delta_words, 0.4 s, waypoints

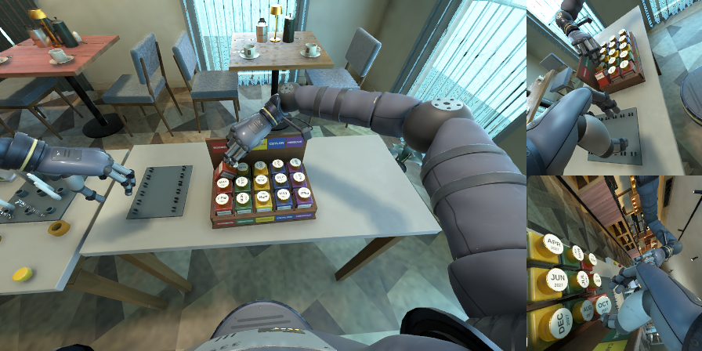R -77 414 404, -52 85 4, -55 -30 -78, 42, tips 15 18 124, 24 75 125, 7 75 125, -10 40 66, -21 39 60. L -345 378 257, 0 100 0, -90 0 -44, 42, tips 15 -18 125, 24 -75 125, 7 -76 126, -10 -40 66, -21 -39 60. Base. Head -5 51. Camera 553, 0 78 63, 100 0 0

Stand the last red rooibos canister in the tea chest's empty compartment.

R left 12 down 23 away 3 close 8t500505500i500495500m500495500r500500500l500500500 L left 1 near 1 tipaway 0t500500500i500501500m500500500r500500500l500500500 B500500500 E501499
